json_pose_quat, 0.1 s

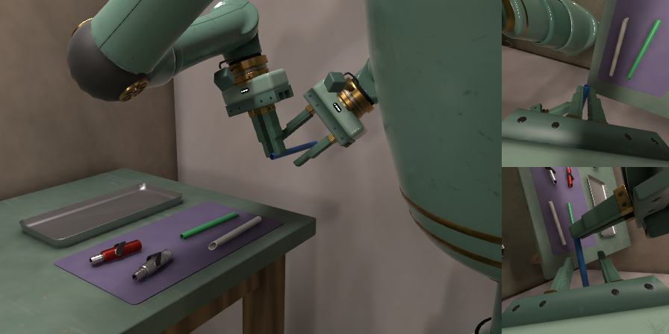R 394 225 974, 13 74 -66, 48 53 70, 45. L 354 259 983, -13 -31 -94, 64 70 -32, 10. Camera -432 314 1175, 96 -2 -27, -2 -100 0
{"right": {"position": [0.394, 0.225, 0.974], "rotation": [0.045, -0.250, -0.875, -0.413], "gripper": 0.045}, "left": {"position": [0.354, 0.259, 0.983], "rotation": [0.005, -0.349, -0.921, 0.173], "gripper": 0.010}}

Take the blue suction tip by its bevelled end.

{"right": {"position": [0.389, 0.227, 0.973], "rotation": [0.045, -0.252, -0.874, -0.413]}, "left": {"gripper": 0.000}}
